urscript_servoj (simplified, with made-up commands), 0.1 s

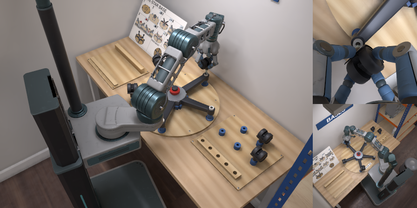R joints 24 -50 45 60 -18 72 -58, 641 195 149, -2 10 -100, -19 98 10, 42, tips 0 -34 156, 31 0 157, 0 27 156, -31 0 157. Torso joints 586. Base. Camera -83 -820 1130, 27 63 -73, 91 -41 -1
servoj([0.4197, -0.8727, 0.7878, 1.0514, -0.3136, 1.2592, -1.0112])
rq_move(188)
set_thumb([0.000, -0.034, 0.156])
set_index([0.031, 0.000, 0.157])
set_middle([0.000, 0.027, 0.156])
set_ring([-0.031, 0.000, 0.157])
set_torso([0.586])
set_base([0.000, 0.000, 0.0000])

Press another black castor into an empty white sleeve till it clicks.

servoj([0.4298, -0.8768, 0.7993, 1.0639, -0.3126, 1.2396, -1.0123])
rq_move(212)
set_thumb([0.000, -0.012, 0.147])
set_index([-0.006, -0.003, 0.136])
set_middle([0.000, 0.001, 0.142])
set_ring([0.005, -0.003, 0.137])
set_base([0.000, 0.000, 0.0001])
